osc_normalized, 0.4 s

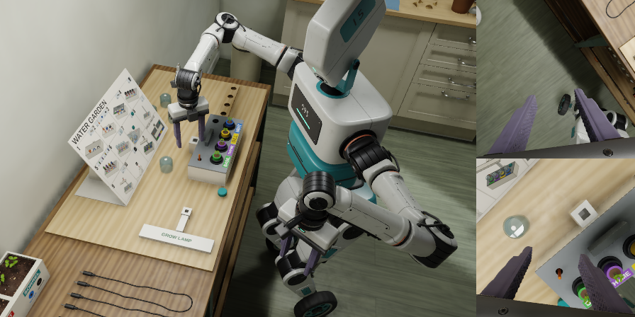R 475 -180 146, -1 0 -100, -99 -17 1, 74. L 350 441 291, 0 0 -100, 51 -86 0, 60. Base. Camera 684 875 1148, -25 -66 -71, -95 29 6

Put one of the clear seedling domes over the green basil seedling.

[0.466, -0.025, -0.236, -0.004, -0.003, -0.373, -0.31, 0.000, 0.000, 0.000, 0.000, 0.000, 0.000, 0.06, 0.000, 0.000, 0.000]
